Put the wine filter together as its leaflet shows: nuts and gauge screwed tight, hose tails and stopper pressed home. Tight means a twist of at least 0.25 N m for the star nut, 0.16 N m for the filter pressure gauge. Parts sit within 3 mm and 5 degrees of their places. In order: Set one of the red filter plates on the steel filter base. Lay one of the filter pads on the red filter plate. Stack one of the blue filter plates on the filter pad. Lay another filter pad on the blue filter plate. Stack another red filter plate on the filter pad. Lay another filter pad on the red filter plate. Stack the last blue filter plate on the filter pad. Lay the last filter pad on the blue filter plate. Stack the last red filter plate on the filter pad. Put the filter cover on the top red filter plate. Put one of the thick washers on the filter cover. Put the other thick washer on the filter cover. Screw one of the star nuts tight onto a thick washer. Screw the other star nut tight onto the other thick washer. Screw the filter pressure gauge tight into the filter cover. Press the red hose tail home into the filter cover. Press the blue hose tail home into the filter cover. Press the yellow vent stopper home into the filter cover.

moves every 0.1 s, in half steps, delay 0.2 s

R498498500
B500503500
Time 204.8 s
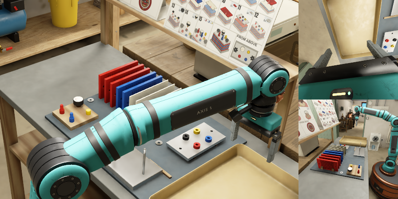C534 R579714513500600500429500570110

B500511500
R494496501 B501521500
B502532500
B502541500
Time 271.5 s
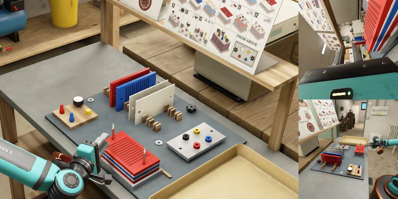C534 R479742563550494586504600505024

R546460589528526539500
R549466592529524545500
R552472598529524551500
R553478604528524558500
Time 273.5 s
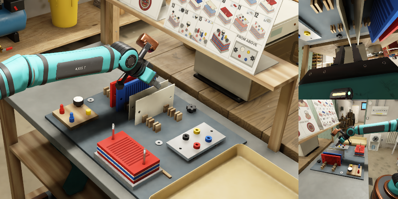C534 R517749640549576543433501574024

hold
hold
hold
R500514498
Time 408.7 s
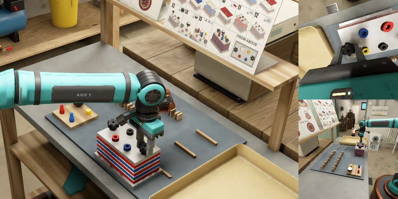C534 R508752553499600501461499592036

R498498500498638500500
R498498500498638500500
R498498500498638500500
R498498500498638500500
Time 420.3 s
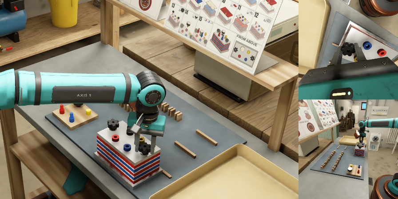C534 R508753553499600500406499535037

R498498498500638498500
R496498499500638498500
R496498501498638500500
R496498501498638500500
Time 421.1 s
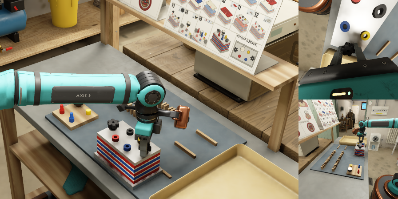C534 R508753553500600500540500592036

R496498501498638500500
R496498501498640500500
R496498501500640500500
R498498500500638500500
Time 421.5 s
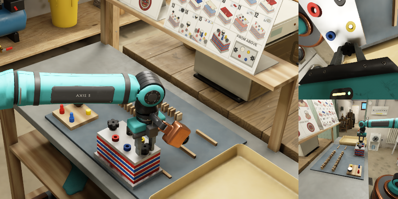C534 R508753553500600500594500534036

R498498500500638502500
R498498500500638502500
R498498500500638502500
R498498500500632502500
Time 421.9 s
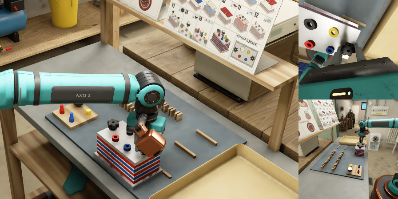C534 R508753553500600500589500455036

R498498500500594500500
R498498500500542500512
R498498500500472502500
R498498500500416502500
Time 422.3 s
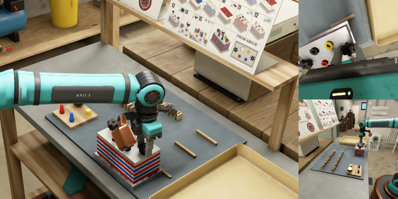C534 R508753553500600500549500413040

R498496500500380500500
R496496501500366500500
R496496501500362500500
R498498500500362500500
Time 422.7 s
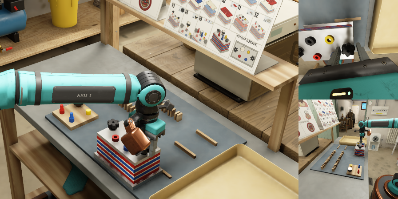C534 R508753553499600500588500453048

R498498498502362500500
R498498498502362500500
R496498499502362498500
R496498501502362498500
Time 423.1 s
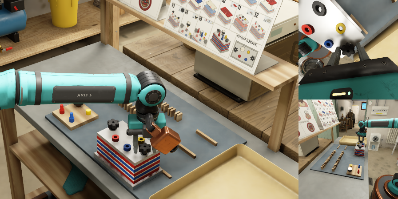C534 R508753553499600500595501532048

R498496500500362498500
R498496500500362500500
R498498500500360500500
R498498498502360500500
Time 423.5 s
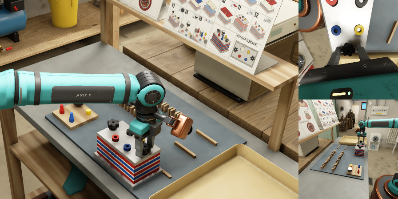C534 R508753553500600500532501595048

R498498498502362500500
R498498498502362500500
R498498500500362500500
R498498500500362500500
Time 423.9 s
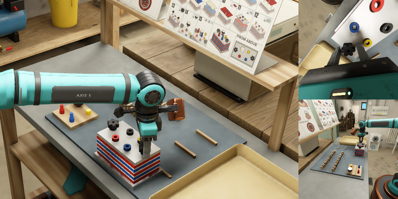C534 R508753553500600500453500588048

R498496500500362500500
R498496500500362500500
R498496498500362502500
R498498498500362502500
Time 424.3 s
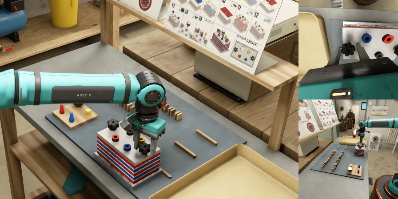C534 R508753553500600500407500536048

R498498498500362502500
R498498500500362500500
R496498501500362500500
R496498501500368500500
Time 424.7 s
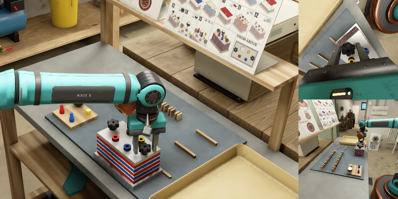C534 R508753553500600500414500448048

R498498500500406500500
hold
hold
hold
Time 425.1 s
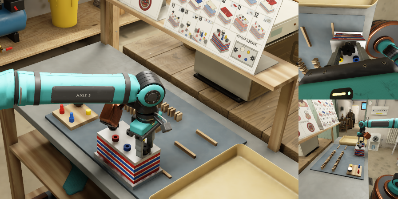C534 R508753553500600500451500413048

R496498499500500500500
hold
hold
R498496500500544500482
R498496500500588500500
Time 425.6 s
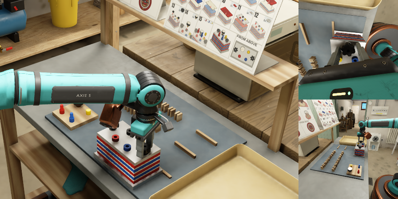C534 R507753553500600500451500413048

R498498500500620500500
R498498500500630500500
R498498500500632500500
R498498500500634500500
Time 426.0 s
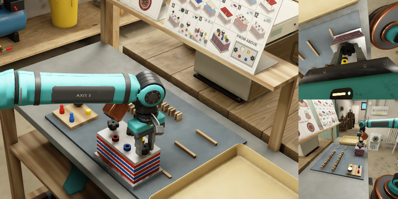C534 R508753553500600500411500454037

R498498500500634500490
R498498500500634500500
R498498500500634500500
R498498498500634500500
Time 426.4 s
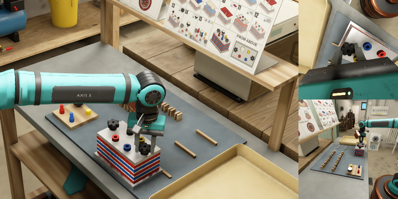C534 R508753553499600500405499530036

R498498498500632500500
R496498499500632498500
R496498501500634498500
R496498501500634500500
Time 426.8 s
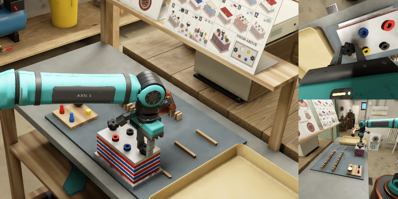C534 R508753553499600500454499589036

R496498501500634500500
R496498501498632500500
R496498501498634500500
R496498501498634500500
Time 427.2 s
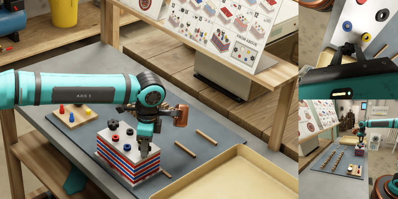C534 R508753553500600501530500595036

R496498501498634500500
R496498501498630500500
R496498501498618500500
R496498501498602500500
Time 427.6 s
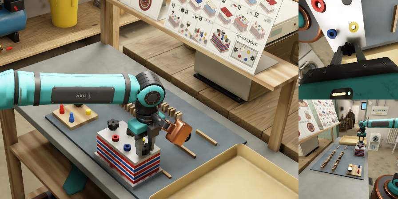C534 R508753553500600500588500547036

R496498501500590500500
R496498503500582500500
R496498503500558500500
hold
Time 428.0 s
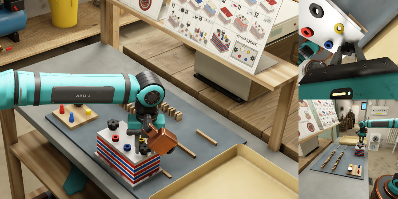C534 R508753553500600500599500488036

hold
R498498502500506500500
hold
hold
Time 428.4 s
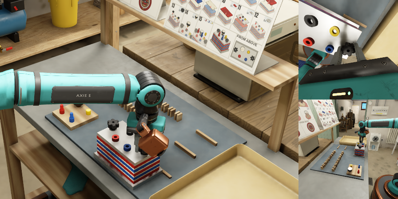C534 R508753553500600499598500480036

hold
R498498500500500500500
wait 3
R498498500500500500512
hold
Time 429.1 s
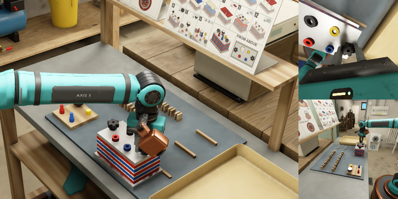C534 R508753553500600499598500480036

hold
hold
R496490499
R496474501502502500500
R495454505502496498500
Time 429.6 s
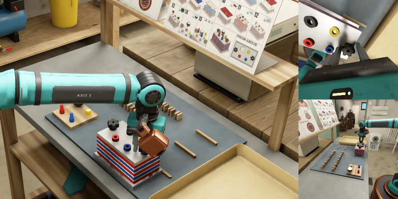C534 R508753553500600499598500480048

R492436512503484493500
R484430524502464489500
R475438540502440487500
R463454552500418490500
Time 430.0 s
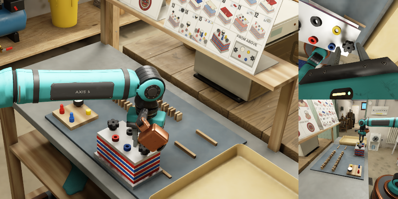C534 R507746554502600500599498485048

R459470561498404490500
R458484564496400493506
R456492564496400493500
R455496562497400495500
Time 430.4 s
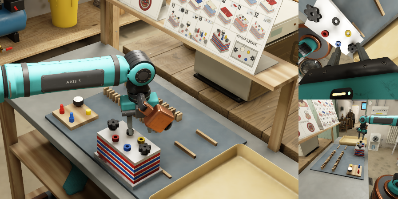C534 R502739563507600502595493531048

R453500562495398495500
R455502562495398495500
R455506562495398495500
R455508562495400495500
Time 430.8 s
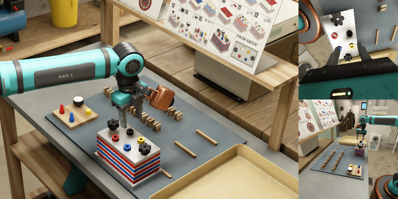C534 R494739573509600504560492579054

R455510562495400495500
R455512562495400495500
R455512562493400497500
R455512562493398497500
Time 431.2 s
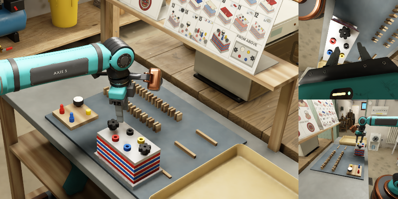C534 R486741585509599505498495600054

R455514562493398497500
R455516560495398497500
R455516560495400497500
R455518560495400497500
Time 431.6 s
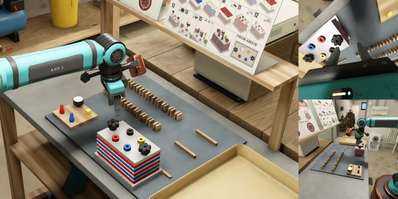C534 R480743595508600505448499585054

R453520562495400497500
R455520562493398497500
R455520562493398497500
R455522562493400497500
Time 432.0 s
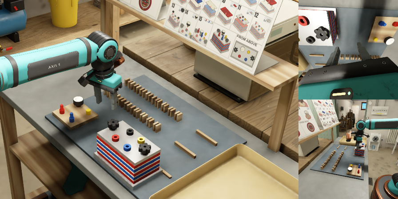C534 R471747606506600506406504534054

R455522562495400497500
R455524560495400497500
R455524560496398499500
R455526560496398499500
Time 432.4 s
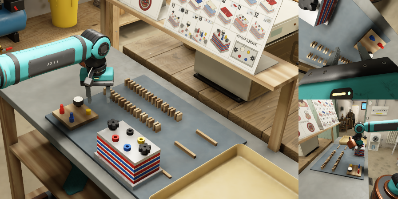C534 R464751617505600506403506475054

R455526562496398499500
R455526562496400499500
R455528562494400499500
R453530562494400499500
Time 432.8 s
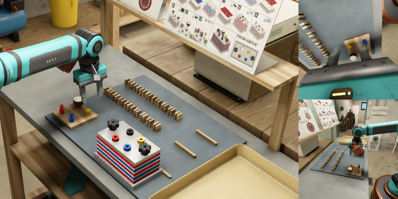C534 R457755626503600505429506430054

R453534562494398499500
R455534560496400499500
R458536555496406501500
R463536548496418503500
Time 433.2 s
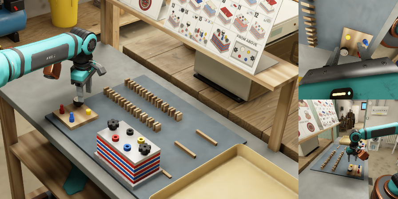C534 R448762638502600503488503401054

R472530534496442503500
R484522520496464503500
R491512508498482500500
hold
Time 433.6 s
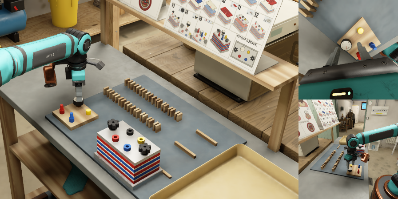C534 R443767645500600501525501403054

hold
R500498498
hold
hold
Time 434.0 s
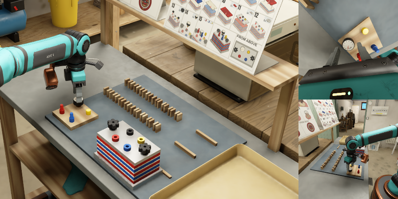C534 R443768646500600500530500405054

R500498498
hold
R502498498
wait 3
R499508496
R499518496
R499524496
R500524498
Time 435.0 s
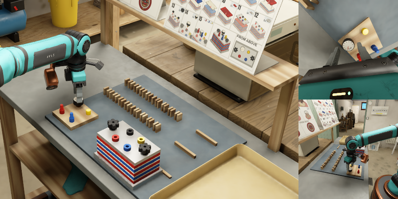C534 R443769646500600500530500405054

R500518498
hold
hold
R500498498500500500460
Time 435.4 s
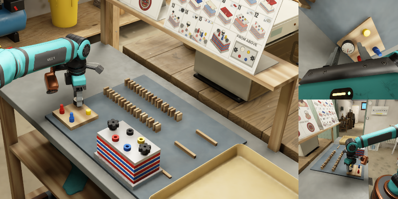C534 R443773645500600500530500405054

R500498498500500500460
R500498498500500500460
R500498498500500500461
R500496498
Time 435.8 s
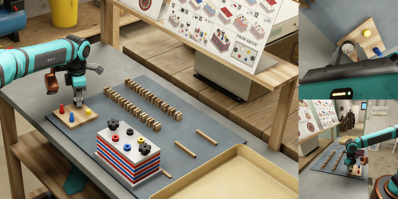C534 R443773645500600500530500405038

R500482498
R501462496
R511438484504500497500
R524422469507500496500
R544412442509498494500
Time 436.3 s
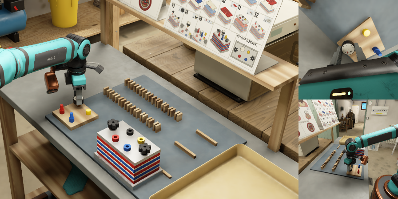C534 R443770645500600500530500405038

R562412420509498494500
R573420404507498493500
R579426393
R582434388503500493500
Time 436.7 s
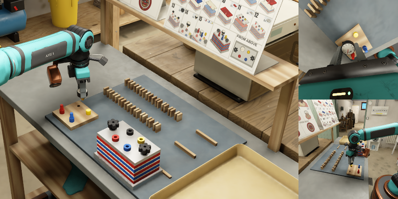C534 R451756636503600505531504405038

R585442385
R587448383499500496500
R586454381497502496500
R588460378495502497500
